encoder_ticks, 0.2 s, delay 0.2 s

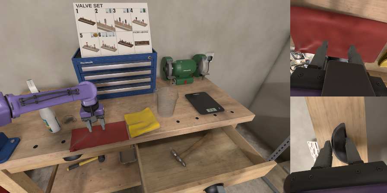R joints 84 24 7 111 -153 -155 138, 431 -253 770, 98 17 11, 10 4 -99, 33. L joints 127 51 44 92 -41 -89 79, 542 325 937, 0 0 -100, 41 -91 0, 50. Torso joints 702. Base. Head 10 35. Camera 137 16 1436, 81 14 -57, 18 -98 0
2999,2321,2124,3310,310,282,3617,33,3497,2623,2546,3092,1582,1033,2950,50,702,0,0,2048,2163,2445

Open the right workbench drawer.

2988,2342,2120,3324,299,261,3619,23,3499,2624,2546,3093,1582,1032,2951,50,702,0,0,2048,2163,2445
